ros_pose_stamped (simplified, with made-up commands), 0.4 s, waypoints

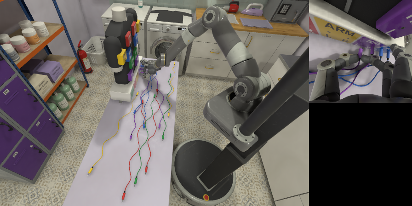R 784 134 49, 65 21 -73, 70 -54 47, 4, tips 0 -16 159, 30 93 177, 0 11 161, -30 93 177. Base. Camera -99 689 887, 51 -39 -76, -58 -82 3
pose: {position: {x: 0.7843, y: 0.1341, z: 0.0495}, orientation: {x: 0.802, y: 0.472, z: 0.358, w: 0.080}}
gripper: {position: 0.0039}
thumb: {thumb_x: 0.0000, thumb_y: -0.0160, thumb_z: 0.1585}
index: {index_x: 0.0303, index_y: 0.0927, index_z: 0.1770}
middle: {middle_x: 0.0000, middle_y: 0.0112, middle_z: 0.1609}
ring: {ring_x: -0.0303, ring_y: 0.0928, ring_z: 0.1767}
base: {forward: 0.0000, left: 0.0000, turn_left: 0.000}

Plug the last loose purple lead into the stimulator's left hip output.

pose: {position: {x: 0.7908, y: 0.1413, z: 0.0507}, orientation: {x: 0.799, y: 0.473, z: 0.363, w: 0.078}}
gripper: {position: 0.0000}
thumb: {thumb_x: 0.0000, thumb_y: -0.0069, thumb_z: 0.1525}
index: {index_x: 0.0303, index_y: 0.0932, index_z: 0.1768}
middle: {middle_x: 0.0000, middle_y: -0.0038, middle_z: 0.1518}
ring: {ring_x: -0.0303, ring_y: 0.0934, ring_z: 0.1765}
base: {forward: -0.0001, left: 0.0000, turn_left: 0.000}
